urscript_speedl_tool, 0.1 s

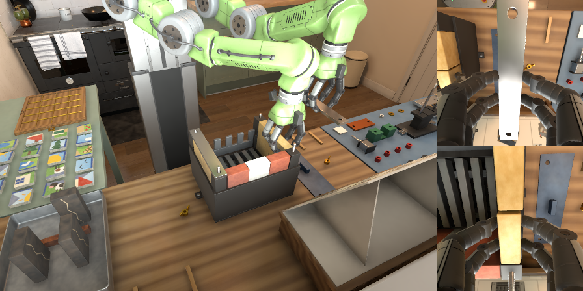R 177 476 574, 0 100 0, 92 1 38, 24, tips 18 -20 147, 18 20 147, -18 20 147, -18 -20 147. L 293 393 663, 0 100 0, 93 0 38, 26, tips 18 21 146, 18 -21 146, -18 -21 146, -18 21 146. Base. Camera 631, -1 64 77, 100 1 0

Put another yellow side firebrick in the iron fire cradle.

speedl(in_tool([0.006, -0.026, -0.110, 0.00, 0.00, 0.00]), a=5) # right
rq_move(202) # right
set_thumb([0.000, -0.018, 0.000]) # right
set_index([0.000, 0.023, -0.005]) # right
set_middle([0.000, 0.023, -0.005]) # right
set_ring([0.000, -0.018, -0.003]) # right
speedl(in_tool([0.000, 0.000, 0.000, 0.00, 0.00, 0.00]), a=5) # left
rq_move(233) # left
set_thumb([0.000, 0.000, 0.000]) # left
set_index([0.000, 0.000, 0.000]) # left
set_middle([0.000, 0.000, 0.000]) # left
set_ring([0.000, 0.000, 0.000]) # left
set_base([0.000, 0.000, 0.00])
